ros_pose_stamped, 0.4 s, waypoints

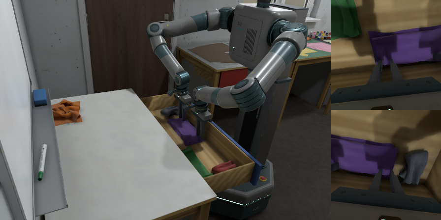R 399 -105 674, -11 1 -99, -1 -100 -1, 27. L 400 93 674, -11 0 -99, 0 -100 0, 27. Base. Camera 1106 1020 1469, -40 -77 -49, -90 44 5
right_pose: {position: {x: 0.3989, y: -0.1048, z: 0.6742}, orientation: {x: -0.999, y: 0.004, z: 0.053, w: 0.003}}
right_gripper: {position: 0.0273}
left_pose: {position: {x: 0.3995, y: 0.0930, z: 0.6736}, orientation: {x: 0.999, y: -0.001, z: -0.054, w: 0.000}}
left_gripper: {position: 0.0275}
base: {forward: 0.0000, left: 0.0000, turn_left: 0.000}

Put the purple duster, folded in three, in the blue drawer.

right_pose: {position: {x: 0.3989, y: -0.1119, z: 0.6742}, orientation: {x: -0.999, y: 0.003, z: 0.053, w: 0.003}}
right_gripper: {position: 0.0343}
left_pose: {position: {x: 0.3994, y: 0.1001, z: 0.6728}, orientation: {x: 0.999, y: -0.002, z: -0.054, w: 0.000}}
left_gripper: {position: 0.0344}
